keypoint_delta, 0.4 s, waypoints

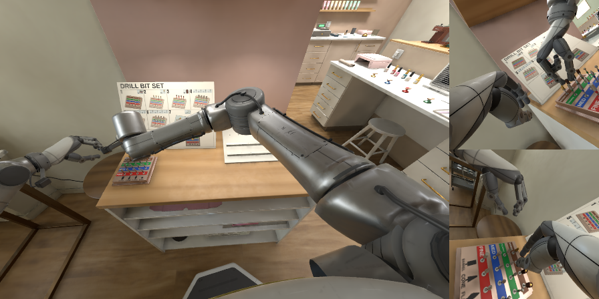R -380 462 429, -5 100 4, -75 -7 66, 0, tips 17 39 135, 17 62 136, 7 47 74, -11 44 66. L -516 444 423, 21 82 53, -30 57 -76, 15, tips 16 -35 134, 24 -66 136, 6 -66 135, -11 -67 131. Base. Head -14 45. Camera 520, 0 71 71, 100 0 0

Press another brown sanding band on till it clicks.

R500500499504501498496500505t500497499i500503499m500500502r500499504 L501500500500498503496503497t500501501i500500500m500500501r500499500 B500500500 E501500
